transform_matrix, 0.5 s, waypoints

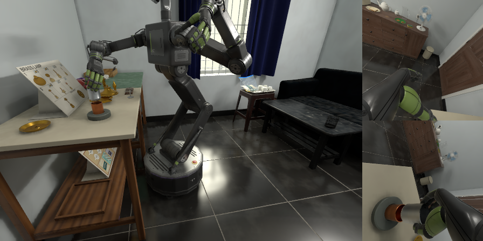R 514 60 940, 47 -1 -88, 1 100 -1, 48, tips 15 15 124, 21 78 125, 4 77 126, -13 71 122, -28 72 109. L 253 462 1162, 75 -32 -57, -17 -94 30, 96, tips 15 12 123, 21 -106 124, 4 -106 125, -13 -107 122, -28 -104 102. Base. Camera 678 989 1142, -55 -72 -42, -79 62 -1
right matrix: -0.881 0.005 0.473 0.514 0.002 1.000 -0.008 0.060 -0.473 -0.006 -0.881 0.940; gripper: 0.048; thumb: 0.015 0.015 0.124; index: 0.021 0.078 0.125; middle: 0.004 0.077 0.126; ring: -0.013 0.071 0.122; little: -0.028 0.072 0.109
left matrix: 0.636 -0.167 0.754 0.253 0.134 -0.938 -0.320 0.462 0.760 0.305 -0.574 1.162; gripper: 0.096; thumb: 0.015 0.012 0.123; index: 0.021 -0.106 0.124; middle: 0.004 -0.106 0.125; ring: -0.013 -0.107 0.122; little: -0.028 -0.104 0.102
base: 0.000 0.000 0.000

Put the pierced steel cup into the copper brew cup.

right matrix: -0.881 0.005 0.473 0.515 0.002 1.000 -0.008 0.058 -0.473 -0.006 -0.881 0.928; gripper: 0.033; thumb: 0.016 0.036 0.120; index: 0.020 0.065 0.123; middle: 0.004 0.067 0.124
left matrix: 0.635 -0.167 0.754 0.253 0.133 -0.938 -0.320 0.463 0.761 0.304 -0.573 1.162
